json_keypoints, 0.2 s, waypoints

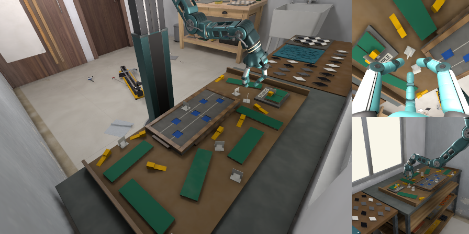R 632 30 117, 0 0 -100, -92 -40 0, 33, tips 0 -25 153, 21 12 152, -21 12 153. Base. Camera 979 -728 563, -60 48 -64, 67 74 -7
{"arm": {"points": [632.7, 30.7, 237.4, 656.6, 40.7, 117.3, 608.2, 19.9, 117.4], "thumb": [0.0, -24.6, 153.1], "index": [21.3, 12.3, 152.1], "middle": [-21.4, 12.4, 152.6]}, "base": [0.0, 0.0, 0.000]}

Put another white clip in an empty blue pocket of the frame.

{"arm": {"points": [632.5, 30.7, 217.3, 656.7, 40.7, 97.2, 608.3, 19.9, 97.3], "thumb": [0.0, -24.6, 152.4], "index": [21.3, 12.2, 152.5], "middle": [-21.3, 12.4, 152.7]}}
